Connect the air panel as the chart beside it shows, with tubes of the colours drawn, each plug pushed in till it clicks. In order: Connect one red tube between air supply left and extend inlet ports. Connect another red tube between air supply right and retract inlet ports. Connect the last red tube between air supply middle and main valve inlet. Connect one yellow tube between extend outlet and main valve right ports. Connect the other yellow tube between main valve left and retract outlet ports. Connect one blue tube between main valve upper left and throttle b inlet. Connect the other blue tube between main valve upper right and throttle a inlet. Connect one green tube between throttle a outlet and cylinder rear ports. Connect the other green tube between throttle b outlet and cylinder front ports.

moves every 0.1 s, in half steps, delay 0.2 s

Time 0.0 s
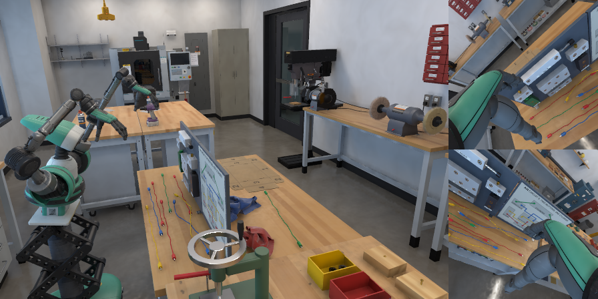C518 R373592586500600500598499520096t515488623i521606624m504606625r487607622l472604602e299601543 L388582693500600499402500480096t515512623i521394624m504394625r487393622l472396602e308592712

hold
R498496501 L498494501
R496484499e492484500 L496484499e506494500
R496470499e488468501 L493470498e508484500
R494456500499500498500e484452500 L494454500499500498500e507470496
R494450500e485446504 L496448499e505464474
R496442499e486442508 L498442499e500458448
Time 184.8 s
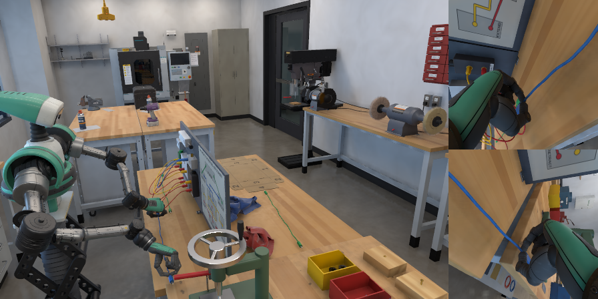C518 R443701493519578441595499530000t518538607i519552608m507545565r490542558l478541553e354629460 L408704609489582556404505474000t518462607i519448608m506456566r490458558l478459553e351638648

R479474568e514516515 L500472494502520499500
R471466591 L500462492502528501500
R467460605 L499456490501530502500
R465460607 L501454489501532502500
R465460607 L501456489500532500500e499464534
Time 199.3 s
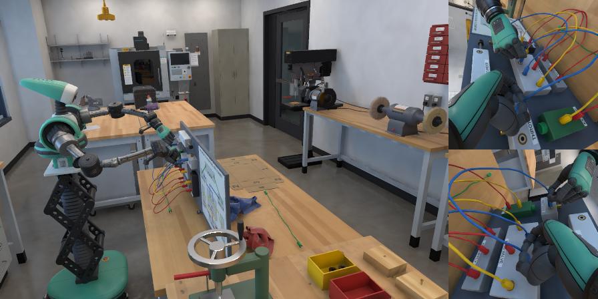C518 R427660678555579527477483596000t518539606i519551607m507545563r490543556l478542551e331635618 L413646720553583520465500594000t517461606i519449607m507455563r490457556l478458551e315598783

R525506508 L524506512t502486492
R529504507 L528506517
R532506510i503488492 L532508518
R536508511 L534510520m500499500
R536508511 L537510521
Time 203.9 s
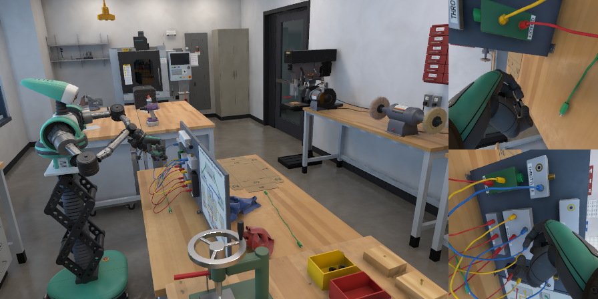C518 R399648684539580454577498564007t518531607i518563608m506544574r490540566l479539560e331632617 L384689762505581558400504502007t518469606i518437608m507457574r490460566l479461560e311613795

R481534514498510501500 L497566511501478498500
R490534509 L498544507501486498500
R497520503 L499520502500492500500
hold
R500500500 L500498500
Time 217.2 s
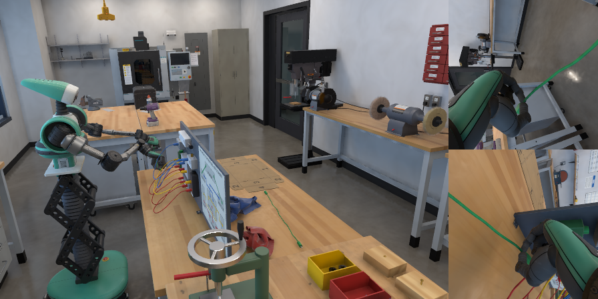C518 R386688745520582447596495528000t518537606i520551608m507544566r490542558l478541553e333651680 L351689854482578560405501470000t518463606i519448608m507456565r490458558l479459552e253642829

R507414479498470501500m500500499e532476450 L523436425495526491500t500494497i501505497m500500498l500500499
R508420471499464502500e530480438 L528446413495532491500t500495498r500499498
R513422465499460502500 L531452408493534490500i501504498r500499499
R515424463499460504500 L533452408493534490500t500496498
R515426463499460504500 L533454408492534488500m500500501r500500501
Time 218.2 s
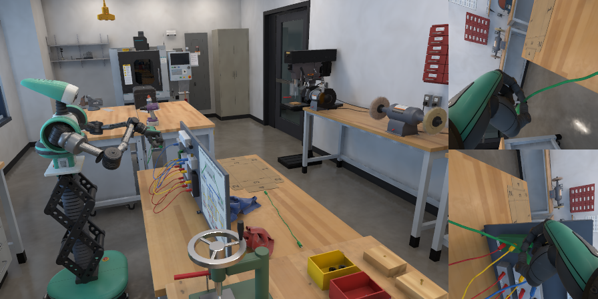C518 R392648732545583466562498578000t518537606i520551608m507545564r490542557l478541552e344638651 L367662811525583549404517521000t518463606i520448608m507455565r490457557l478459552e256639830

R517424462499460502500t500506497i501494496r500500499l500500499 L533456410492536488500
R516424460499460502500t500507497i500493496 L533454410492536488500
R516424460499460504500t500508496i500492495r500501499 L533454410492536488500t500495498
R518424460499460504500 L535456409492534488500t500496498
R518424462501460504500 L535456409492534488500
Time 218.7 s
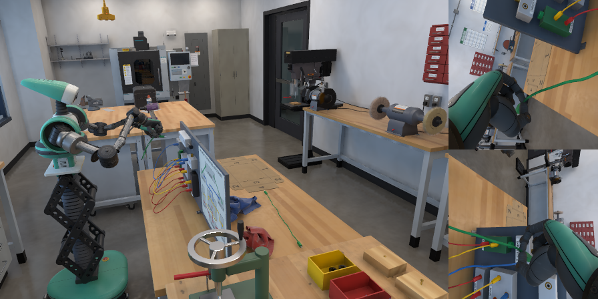C518 R396628722552583483531500595000t519538606i521550608m507545563r490543556l478542551e344630639 L376650787547582533416529547000t518463606i520448608m507455565r490457558l478459552e265641826

R518424462501460502500 L535456409493536490500
R518430462499460502500 L536456411492536488500t500495498
R521436463499460502500 L538460413492534488500t500494497i500505497m500500499r500500499l501500499
R524446468499466502500 L540468418495532489500i501506497
R527456472499474502500 L544474426495528491500t500493496i501507496
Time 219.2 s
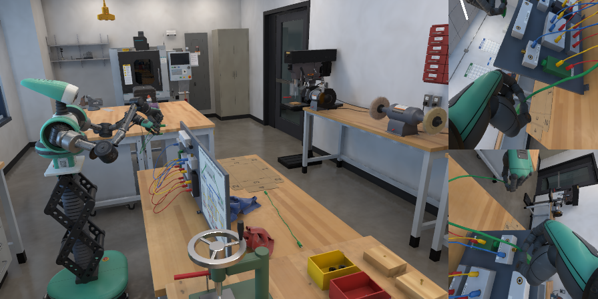C518 R400611714553585502496500600000t518538606i519550607m507545563r490543556l478542551e345622636 L385639764562578512437540567000t518463606i519448608m507455564r490457557l478459552e277642820

R530470475499482502500 L547482431495524491500t501492496m500499499r500499499l500499499
R535478476500488500500t500505498i501495497m500500499 L550486434493522491500i502508495
R537486477500490500500t500503498i501497498 L553490436496520493500
R538488479500490500500m500500501r500499501l501500501 L553490438496520493500
R533492485500492500500m500500502 L545492446496516493500
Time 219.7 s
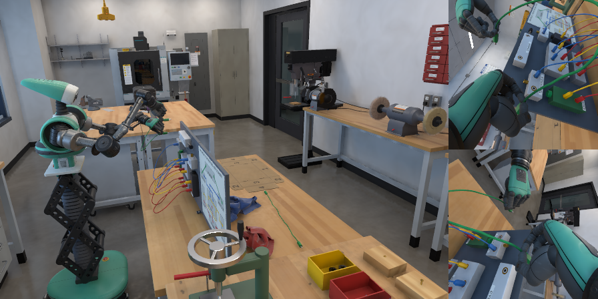C518 R408603707551585510480500598000t518538606i519551608m507545562r490543556l478542551e347616638 L397635745568574495455546576000t518463606i519449608m507455563r490457556l478458551e291640811

R525494487500494500500t499504499 L534496459496512495500t501491496
R512498492r500500501 L519498478
R503498497m500500501 L506496492499504498500t500494497i501505497
R499498502499500498500i500496498 Lt500496498i501504498
R499498502l500499501 Lm500501501r500501501l500501501
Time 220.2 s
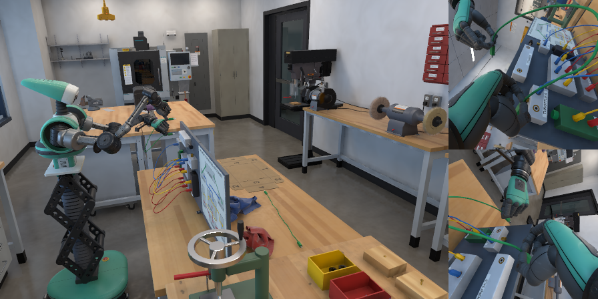C518 R414602704550586513475500597000t518538606i520551608m507545565r490542558l478542552e348614640 L405634736569571487464549579000t518462606i519449608m507455563r490457556l478458551e297638805

hold
Lm500501502
Ll501500501
hold
hold
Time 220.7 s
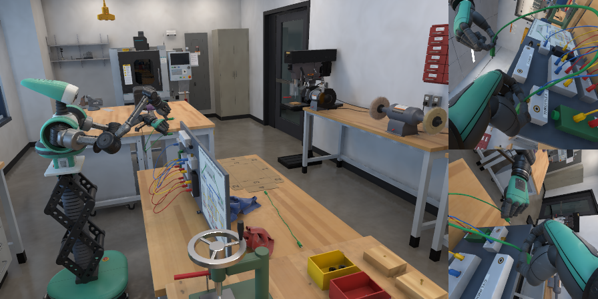C518 R414602705551585513475500597000t518538607i519551608m507545565r490542558l478541553e348614640 L405633736569571487464550579000t518462606i520449608m507456565r490458557l478459552e297638805

Lr500500501
hold
R500512500 L501506496
R500534500 L502518491
R500556500499502502500 L504528484500502500500
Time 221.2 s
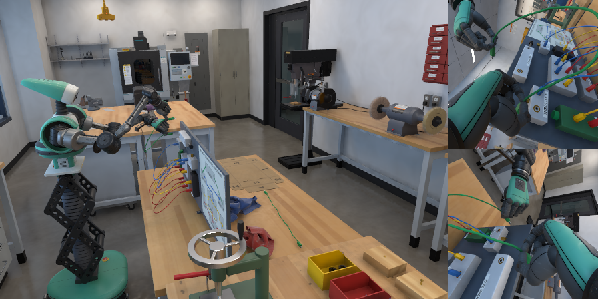C518 R414602705551585513475500597000t518538607i519551608m507545565r490542558l478541553e348614640 L405634736569571487464550579000t518462606i520449608m507456565r490458558l479459552e297638805

R499566498 L505532482
R500568500501502502500 L505532480498504501500
R500568500501502502500e485532477 L503534481
R500562500 L503528482
R500552500498502501500 L505524486500502500500
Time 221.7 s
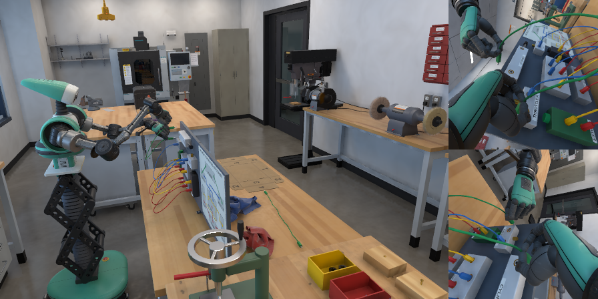C518 R414618705550586512477500597000t518538607i519551608m507545565r490542558l478541553e345623636 L406642732569571485466550580000t518462606i520449608m507456565r490458558l479459552e298641802

R502536501500502500500 L506518490
R507518502 L507510496
R510506506 L511504501
R512502507 L514500505
R516500506 L514498506
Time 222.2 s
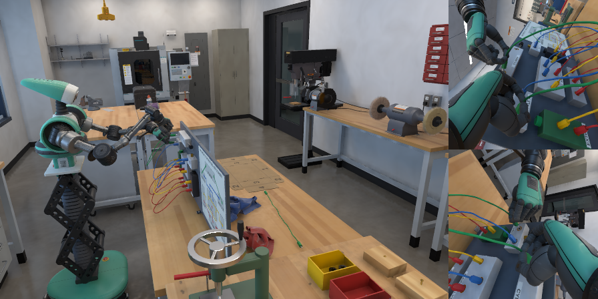C518 R415626705549586511478500598000t518538607i519551608m507545565r490542558l478541553e344626634 L408646730569571484466550580000t518462606i520449608m507456565r490458558l479459552e298642800

R516498504 L514498506
R511498503 L512498505
R507498502t500504498i501495497 Lt500495498r499500499
R507502502m500500499r500500499l501501499 Li501505497m500500499l500500499
Lt500494497i501506497r500500498
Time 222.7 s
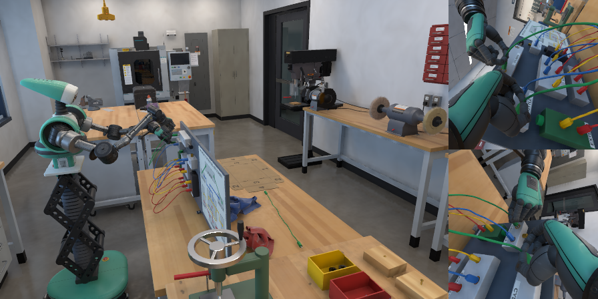C518 R417626706550586511478500598000t518538606i519551608m507545565r490542558l478541553e345625637 L410645730569571484467550580000t518462606i520449608m507456565r490458558l479459552e300641799

Rt500505498l500501499 Lt500493496i501507496m500499498
Rt500506497i501494496m500500499r500501499 Lt500492496r500499499
Ri501493496l500500499 Li500507496
R509502502t500510495i502490494 L509502504t500488494i500510494
R511504503t501514492i503487491 L514504505t500486493i501512492
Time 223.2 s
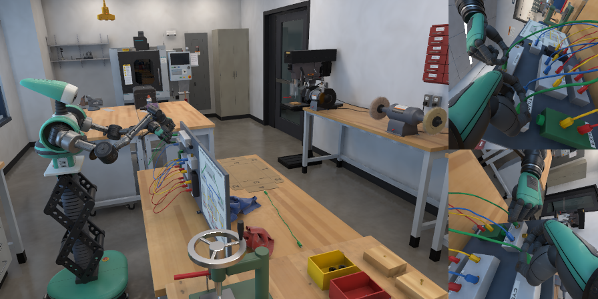C518 R417626706550586511478500598000t518538606i519551608m507545564r490543557l478542552e345625637 L410645730569571484467550580000t519462606i521450607m507455563r490457556l478459551e300641799

R516506506 L519504509t501486492
R522508506 L522506513
R527508507 L527506515
R527506507m500500499 L527506515r500500499l500499499
R531506508r499500499 L532506518
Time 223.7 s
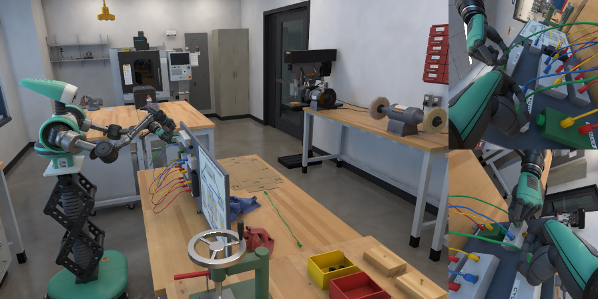C518 R419627706549586511478500597000t519539605i520550607m507545563r490543556l478541551e346625639 L411646730569571484467550580000t519462605i520450607m507455563r490457556l478459551e301640797

R536510509 L536510519
R540512510 L539510520
R538512508 L539510522
R537510506 L534510518501500502500
R539510506 L534512520
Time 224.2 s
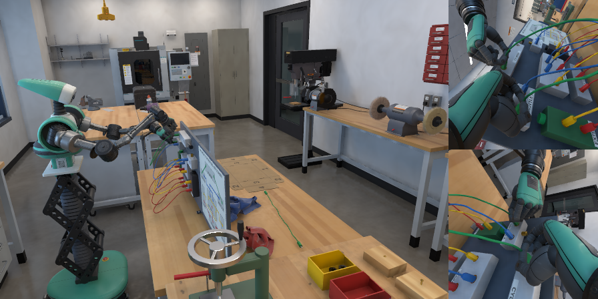C518 R420627707550586511477500597000t519539604i520550606m507545563r489543556l478541551e346624641 L413646731569571484467550580000t519462605i520450606m507455563r490457556l478458550e302639796

R535508505 L530512517
R523506502 L520510513
R510504499 L510506508e495496514
R499502498 L501504504
R493500496 L494502502
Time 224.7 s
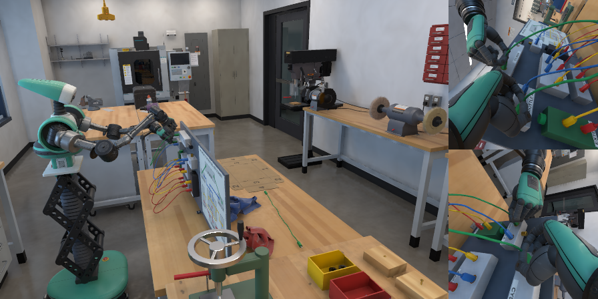C518 R420627707550586511478500597000t519539605i520550606m507545562r489543556l478541551e346625640 L412646731569571484467550580000t519462605i520450606m507455563r490457556l478458550e301639797

R491498496 L492500500
R489496499t500511494i502489493 L491498498
Rt501513493i503488492
R491498498i503487491 Lt501486492
Rt501514492 Li503513491
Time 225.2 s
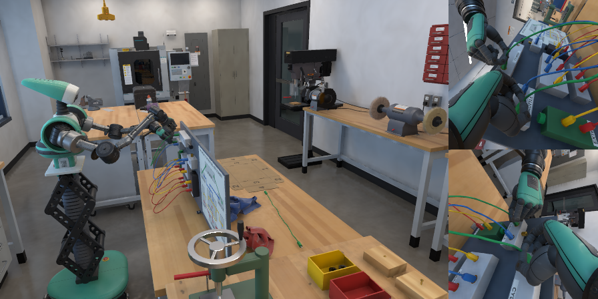C518 R419627707549586511478500598000t519539606i519550607m507545562r489543556l478541551e345625638 L412646731568571484466550580000t518461606i520449607m507455563r490457556l478458550e301639799

hold
hold
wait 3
R493498498t501512493i503489492m500500501r500500501l500500501 L495498497t501488492i502511492m500500501r500500501l500501501
R494498500t500504496i501498496m500499504r500499502l501499503 L498498499t500495496i501502496m499500503r500500503l500500503
R496498499t499495500i499508500m500499509r500499505l501498507 Lt500504500i499492500m499503507r500502508l501502504
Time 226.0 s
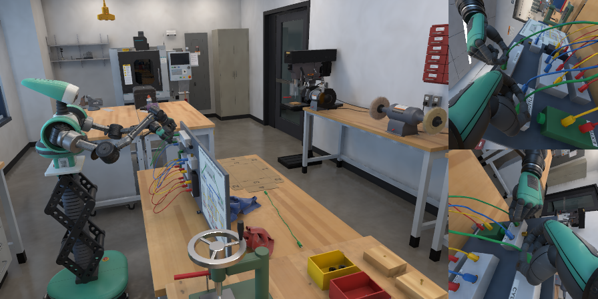C518 R419627706549586511478500598000t518539606i519550608m507545563r489543556l478541551e345625638 L412646731568571484466550580000t518461606i519449608m507455563r490457556l478458551e300639799

R496496499t499492501i498512500m500499506r500498505l500499505 L496494499t499508501i498488500m499500508r500502508l501502505
R491488498t500491501i498512500l500499503 L483478505t499509501i498488501m500500504r500502506
R487478499i499507500m500500502r500500502l500500502 L469462515500498500500i499493501m500500502r500501503
R485470498t500498500i500502500r500500502 L453466524503488503500t500502500i500499500m500500502r500500502l500500502
R483468498t500501500i500499500m499500504l501500502 L442482529505478509500t500499500i500501500r500500501
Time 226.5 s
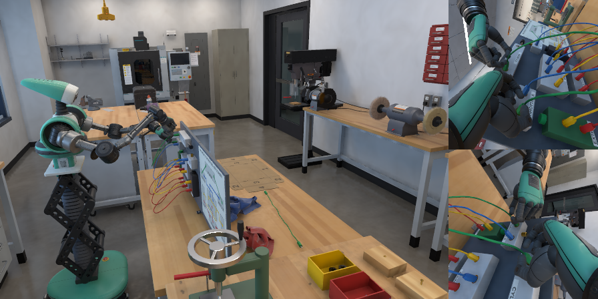C518 R418625706549586511478500598008t517531607i518564607m507543570r490541562l478539557e345625638 L409642732568571485466550580008t517469606i518436608m506456571r490460565l479460556e299639801

R476472494498502501500r500500502 L432496533508468512500m500500502r500500501l500500502
R468478490499504502500r500500502 L427504535508462512500m500500502
R459484486501504504500 L423508536510460512500
R452490484501506504500l500500501 L421510536510460514500m500500501l501500501
R446494484499508504500r500499501 L424508540510460514500
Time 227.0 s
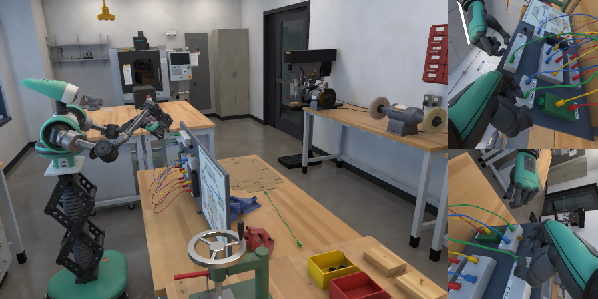C518 R411619705549587510480500598007t518531607i518563608m506543574r490541565l479539559e345624635 L392641741563577506443541571007t517469606i518437608m506456574r490460566l478460559e290643809

R446494484499508504500 L429504543508460514500
R446496484500508506500 L437500549509460516500
R448498483500508506500 L444498553511462516500
R447504481500510506500e479500460 L453492561511462516500
R450512478500510506500 L456488566511460516500
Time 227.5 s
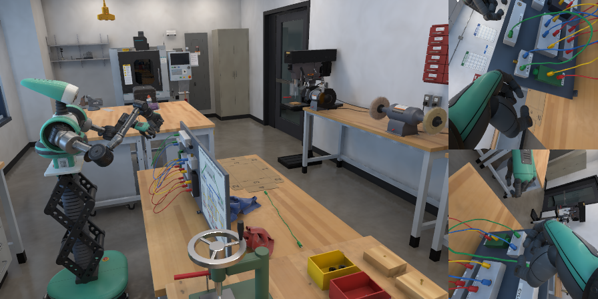C518 R398617701546589506487500599006t517532607i518563608m506543574r490540566l478539560e340626626 L375642754547582531418528550007t517468606i518437608m506456574r490460566l479460559e286645812

R460524476500514508500 L462482573511460516500
R473534476501516510500 L466480574511462516500
R486544479501516510500 L472478578511462516500
R496548485498516509500 L474478578509460516500
R501548487498514509500 L474480578509460516500e510470512
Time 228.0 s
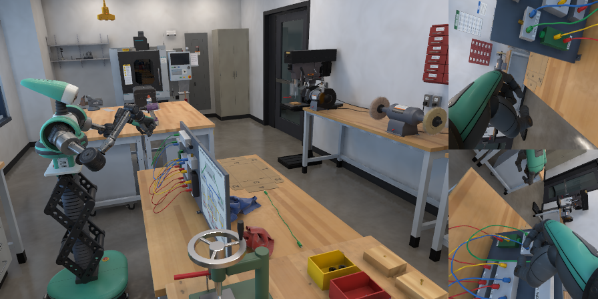C518 R389624695541591501499499600006t517532607i518563608m506543574r490540566l478539560e333628616 L365638772524583550404515522007t517468606i518437608m506456574r490460566l479460559e286640815

R500546494500514508500 L475486573511462516500
R501542496500512506500 L475500573511466516500
R499534498499510504500 L476514569508472512500
R499526498499508504500 L481526559505480509500
R500518500 L487532543504486505500
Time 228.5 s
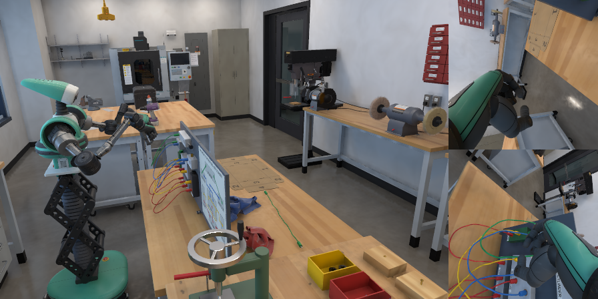C518 R389635693535594496510500599006t517532607i518563608m506543574r490540566l478539560e329630613 L358636792497580560400502493007t517468606i518437608m506456574r490460566l479460559e286635818

R500510500501502502500 L492522523
R500504500
hold
hold
hold
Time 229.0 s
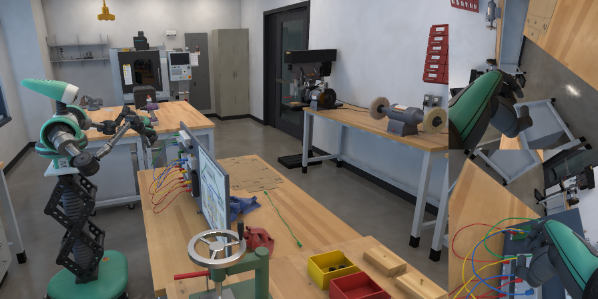C518 R388638693533594495513500599006t517532607i518563608m506543574r490540566l478539560e328631612 L356641798492579561401500486007t517468606i518437608m506456574r490460566l479460559e282637820

hold
B498504500
B496511500
B492519500
B489527500
B485534499
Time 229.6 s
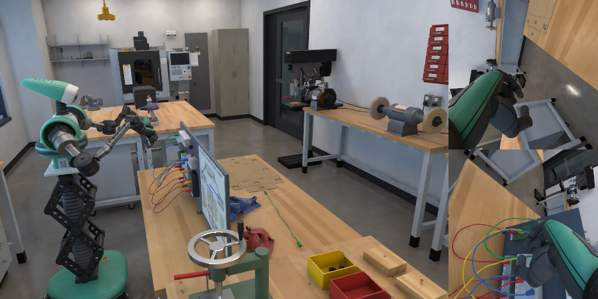C518 R388638694533594496513500599006t517532607i518563608m506543574r490540566l478539560e326631615 L355640799492579561401500487007t517468606i518437608m506456574r490460566l479460559e280637823

B483540499
B481544499
B480548500
B479550499
B479550499
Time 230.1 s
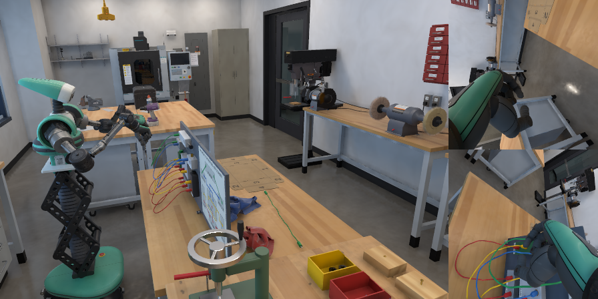C518 R373638710533594495513500599006t517532607i518563608m506543574r490540566l478539560e311631632 L341640815492579561401500487007t517468606i518437608m506456574r490460566l479460559e266637840

L499500502 B479549499
B480547500
B482543500
B484538499
B487532499
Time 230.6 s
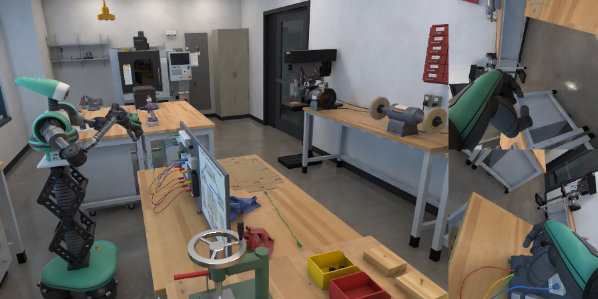C518 R356638730533594495513500599006t517532607i518563608m506543574r490540566l478539560e294631652 L323640835492579561401500487007t517468606i518437608m506456574r490460566l479460559e249637860

B489526499
B493518500
B496509500
B499504499
B500504495
